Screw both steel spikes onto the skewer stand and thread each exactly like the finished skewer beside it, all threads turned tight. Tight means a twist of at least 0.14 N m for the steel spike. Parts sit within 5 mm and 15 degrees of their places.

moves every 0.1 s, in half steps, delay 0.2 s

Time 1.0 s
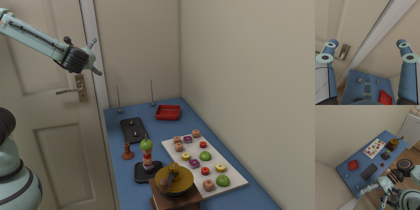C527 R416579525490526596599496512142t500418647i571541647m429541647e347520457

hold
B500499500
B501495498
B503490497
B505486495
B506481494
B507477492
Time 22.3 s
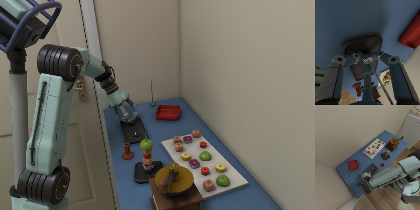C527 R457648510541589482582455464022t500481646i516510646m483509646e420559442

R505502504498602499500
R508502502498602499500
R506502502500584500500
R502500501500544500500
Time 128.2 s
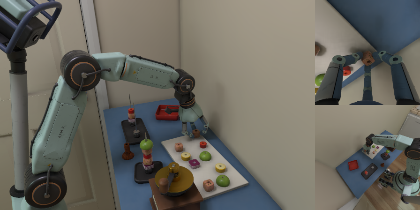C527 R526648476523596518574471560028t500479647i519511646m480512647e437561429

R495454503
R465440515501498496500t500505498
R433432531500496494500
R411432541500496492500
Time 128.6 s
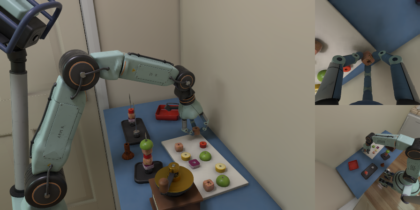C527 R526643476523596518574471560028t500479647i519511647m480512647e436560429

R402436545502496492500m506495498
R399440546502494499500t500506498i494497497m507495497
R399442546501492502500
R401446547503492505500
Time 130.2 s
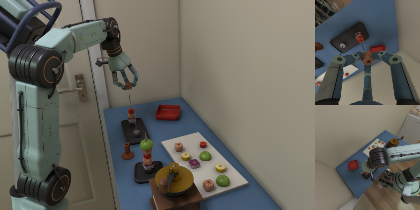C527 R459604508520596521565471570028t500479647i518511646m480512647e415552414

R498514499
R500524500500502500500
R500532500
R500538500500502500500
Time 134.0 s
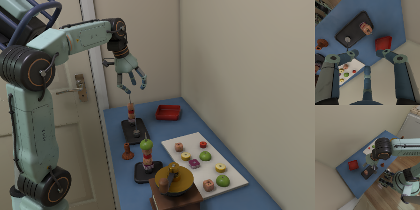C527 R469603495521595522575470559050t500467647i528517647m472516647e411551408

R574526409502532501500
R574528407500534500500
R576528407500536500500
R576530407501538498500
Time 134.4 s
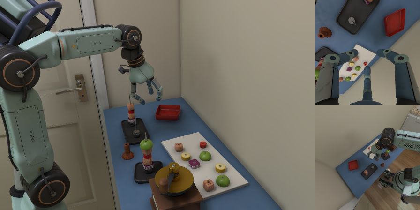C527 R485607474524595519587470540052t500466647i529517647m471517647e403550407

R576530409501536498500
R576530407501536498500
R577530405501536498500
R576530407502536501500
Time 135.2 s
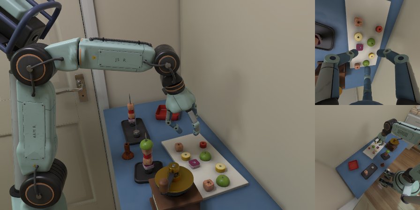C527 R518618434526596508596475490052t500466647i529517647m471517647e412552419

R575536413493524531500
R568540422493520525500
R546540447494512513500
R523538471497506503500
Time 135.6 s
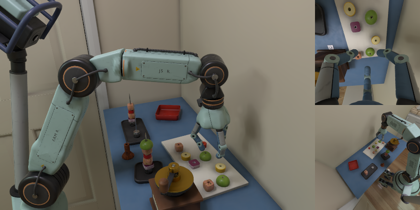C527 R533626414503600502596497472052t500466647i529517647m471517647e441561418

R507522490
hold
hold
hold
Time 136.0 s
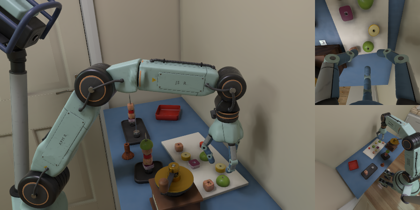C527 R538632409500600500595500468052t500466647i529517647m471517647e452567415

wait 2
R499522502
R501544502
R503562503
R504570501
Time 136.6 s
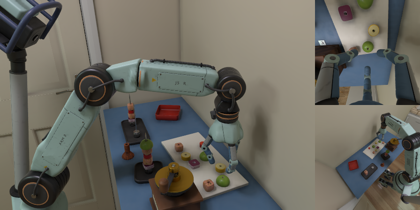C527 R538633409500600500595500468052t500466647i529517647m471517647e452567415

R502558501
R499540502
R499520502
R500506500
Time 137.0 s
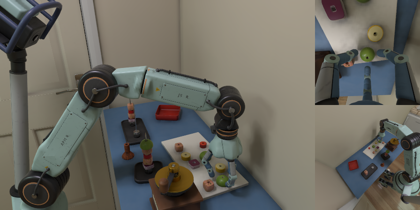C527 R539647409500600500595500468052t500466647i529517647m471517647e453568416

hold
Rt500506500i495497500m505497500
R500500500
Rt500506500i495497500m505497500
Rt500506500i495497500m505497500
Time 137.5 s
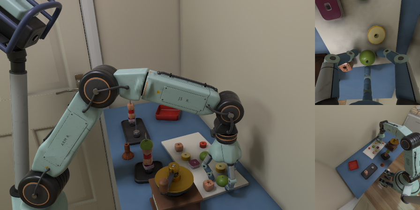C527 R539649409500600500595500468050t500467647i528517647m472516647e454568416

Rt500506500i495497500m505497500
Rt500503499i498498499m503499499
Rt500505498i493496497m507496497
Rt500506497m508495496
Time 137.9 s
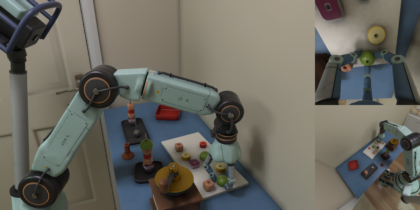C527 R539649409500600500595500468038t500474648i524514647m476513648e454568416

Ri493496497m507496497
hold
Rt500505498
hold
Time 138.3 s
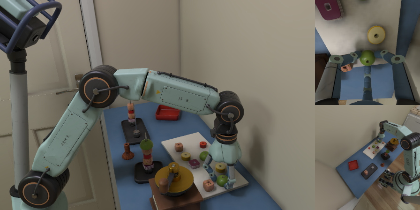C527 R539649409500600500595500468037t500474647i523514647m478513647e454568416

hold
R500480500
R495458505
R475448528502492494500
R452444557504484487500
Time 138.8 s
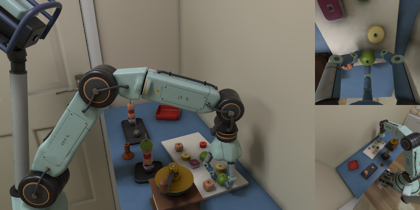C527 R539646409500600500595500468037t500474647i523513647m478513647e454568416

R434450577505478474500
R426456585504472466500
R423462588502468465500
R425464589500466471500
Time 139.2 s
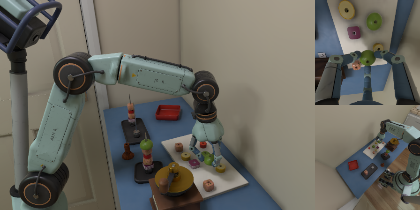C527 R528636422514599503597487481037t500474647i523513647m478513647e438559419

R425464589499464481500
R427464589498462493500
R427466589496460499500
R429466588496460501500
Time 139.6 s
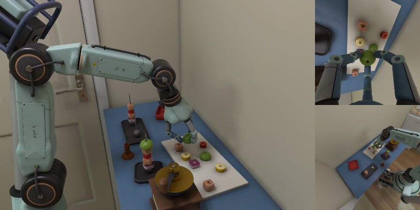C527 R512627442532594509595468506037t500474647i523513647m478513647e411551419

R429466590498458501500
R429466590498458501500
R429466588496458501500
R429464590496458501500
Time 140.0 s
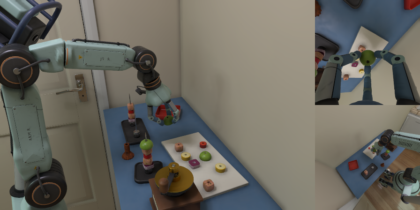C527 R496620461529595515588468535037t500474647i523513647m478513647e402550413

R428464592495460505500
R428466592489462509500i493497497m506495497
R430468592481466515500
R431468595475468522500
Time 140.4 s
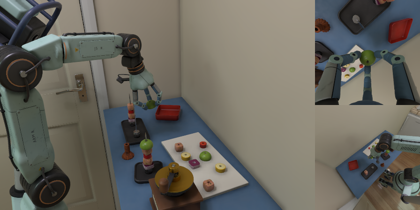C527 R480612481523596518573471562037t500474647i523513647m478513647e404550408

R434474593474472524500
R435480588477476523500
R450492565487484517500
R466502545495490511500
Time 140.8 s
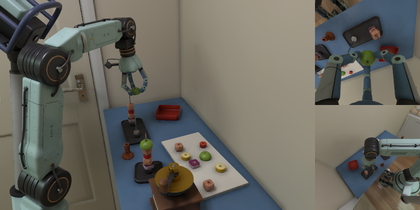C527 R465606500507600504560493580037t500474647i523514646m477512647e417552420

R486504521
R496502507
hold
Ri494496498m507497498
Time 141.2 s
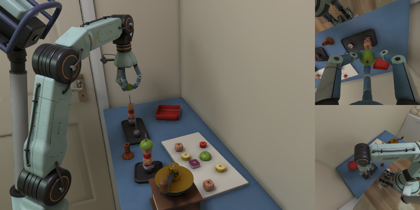C527 R459606508500600500555500584037t500474647i523514646m477512647e421555430

R500504500
R500516500
R500528500
R500534500
R500538500
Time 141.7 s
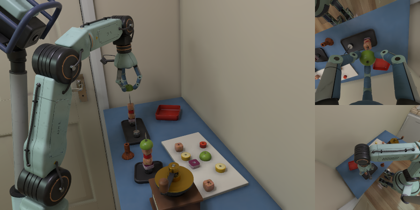C527 R459607508500600500555500584037t500474647i523514646m477513647e421555430

R500548500
R500556500
R500548500
R500534500
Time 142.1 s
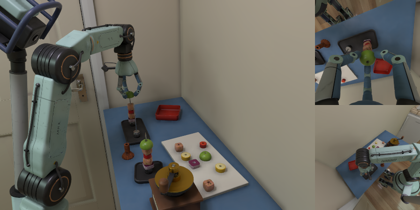C527 R459616508500600500555500584037t500474647i523514646m477513647e421555430

R500516500
hold
hold
Rt500503499i497498499m503498499
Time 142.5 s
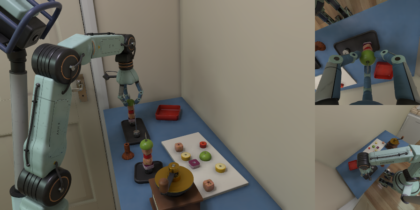C527 R459624508500600500555500584037t500474647i523514646m477513647e421555430

Rt500499500i499500500m501500500
Rt500498500i502501500m498501500
Rt500496500i504502500m496502500
Rt500493500i506504500m494504500
Ri504502500
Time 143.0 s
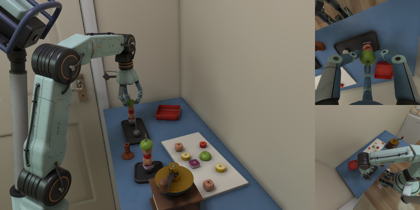C527 R459624508500600500555500584040t500472647i524514647m476514647e421555430

Rm497502500
Rt500499500
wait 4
R500480500
R500458500
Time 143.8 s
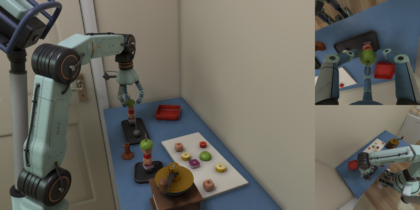C527 R459624508500600500555500584052t500466647i529517647m471517647e421555430

R503430497501502498500
R510412488503504497500
R529422458516510488500
R549450429527518479500t500505500i497498500m504498500
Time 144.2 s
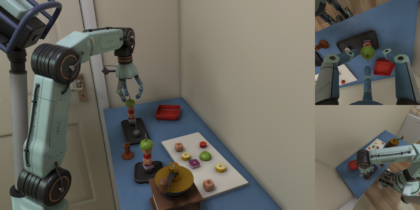C527 R459615508501600501555499583052t500466647i529517647m471517647e421555429

R563480410530522473500t500504499i495497499m505497499
R568506409527524477500t500504500i497498500m503498500
R569522412516526486500t500504499i496498499m505497498
R569528412505528495500t500501500i500500501m500499500
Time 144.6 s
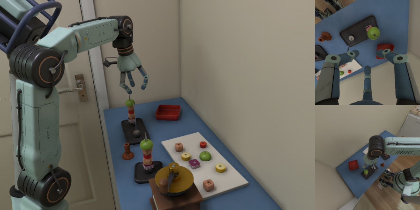C527 R469604495515598516563478575046t500469647i527515647m473516647e413551413

R571532412501530498500i501500500m499500500
R569534412498532499500
R569534412498532499500
R568536413498530499500
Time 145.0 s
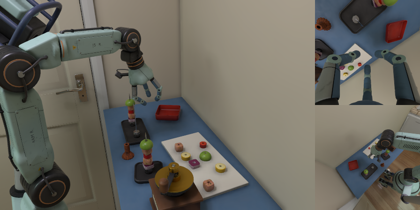C527 R484609476524595520575468558041t500471646i525514647m475514646e402550407

R570536414498528501500
R570536414498528506500
R572536415492528521500
R572538415488524534500
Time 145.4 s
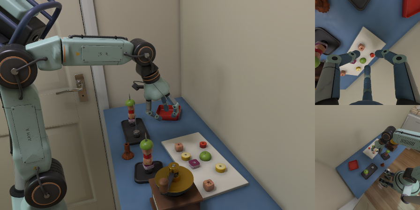C527 R499616457527595514586469540043t500471646i526514646m474514646e402550414

R573542419487520538500
R563544426487516532500
R541542449491512518500
R520538474496506507500
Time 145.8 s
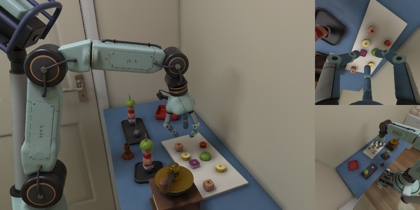C527 R513624438508600505596491525043t500471646i526514646m474514646e423554421

R504522493498502501500
R501508498
hold
hold
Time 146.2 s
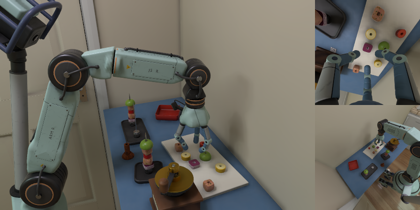C527 R519632431499600500598500520043t500471646i526514646m474514646e433558421

R499520502
R501544502
R501562502501498498500
R501570502
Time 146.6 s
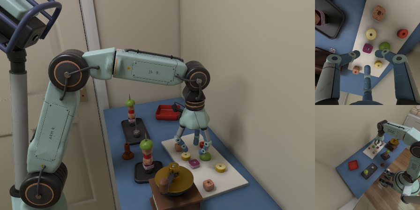C527 R519635431500600500598500520043t500471646i526514646m474514646e434558421

R499558502500498500500
R500540500
R501520498
hold
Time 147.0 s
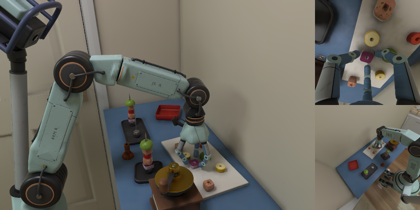C527 R519648431500600500598500521043t500471646i526514646m474514646e436559422

R500500500
Rt500504500i496498500m504498500
hold
Rt500504500i496498500m504498500
Rt500504500i496498500m504498500
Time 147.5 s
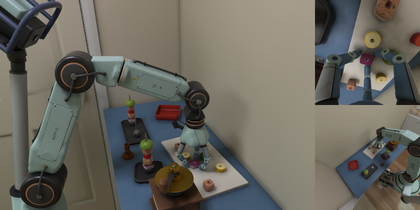C527 R519649431500600500598500521041t500472646i525514646m475514646e437559422

Rt500504500i496498500m504498500
Rt500501500i498499500m501499500
Rt500504498i494497497m506497497
Ri494496497
Rt500506498i493496497m507496497
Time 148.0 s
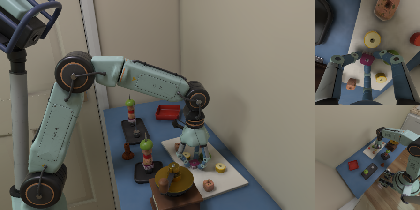C527 R519649431500600500598500521033t500476647i521512647m479512647e437559422

hold
hold
R500478500
R495454505501500496500
R470438527507502483500
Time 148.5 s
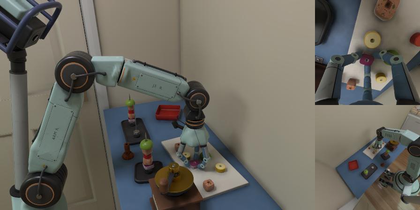C527 R519649431500600500598500521031t500477646i521512646m479512646e437559422

R444434551511504468500
R425432566515504461500
R419438573516504465500
R420442577514506481500
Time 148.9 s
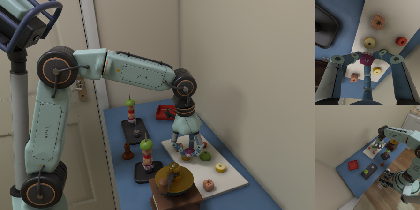C527 R513637437513599504597486520031t500477646i521512646m479512646e422554421

R419442579511506497500
R422444577510506507500
R421444579509506511500
R422446577504504514500
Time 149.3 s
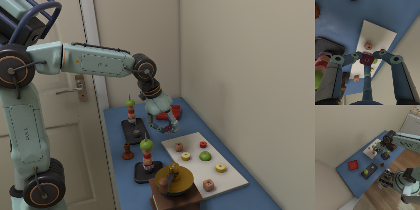C527 R496624454530595513594469513031t500477646i521512646m479512646e399550412

R423446580496504520500
R424450582485506531500
R429456580474506538500
R446474564479502531500
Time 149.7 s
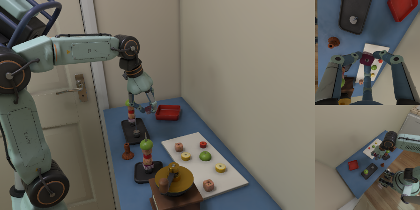C527 R479612471522597514597477509031t500477646i521512646m479512646e400550405

R463492543488500520500
R479500521
R494500507499500504500
hold
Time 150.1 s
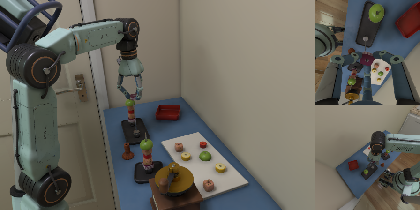C527 R466606484502600500600498508031t500477646i521512646m479512646e413551414

R500502500501500502500
hold
hold
R500512500500498500500
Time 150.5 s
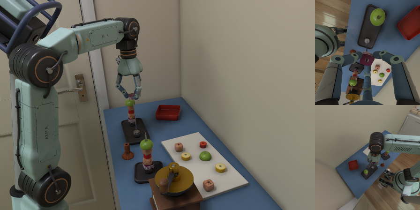C527 R466606485500600500600500508031t500477646i521512646m479512646e414551415

R501526498498494499500
R501534498
R500538500501498498500
R498544499501500488500
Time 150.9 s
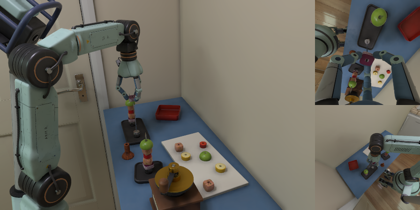C527 R465609484500600500600500510031t500477646i521512646m479512646e413551415

R496550499503500474500
R492558498505500460500
R492566498505500452500
R494566498505500454500
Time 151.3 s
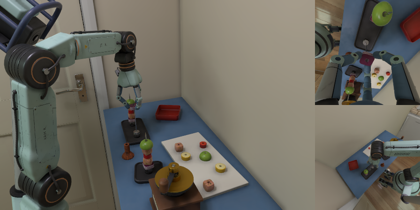C527 R465618484509600500599491510031t500477646i521512646m479512646e411551412

R496568501505500462500
R498570501503500476500
R500568500
R502554501
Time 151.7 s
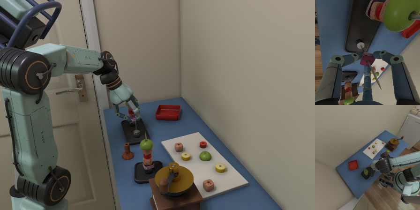C527 R465632484541591504591459510031t500478646i521512646m479512646e410551403

R504536501
R504522501
hold
hold
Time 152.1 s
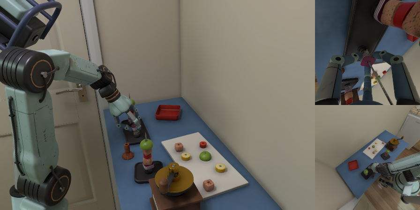C527 R464642484545589505589455510031t500479646i520512646m479513646e412551406

hold
Rt500501500i497498499m504498499
Rt500499500i499500500m501500500
Rt500498500i502501500m498501500
Rt500496500i504502500m497502500
Rm497502500
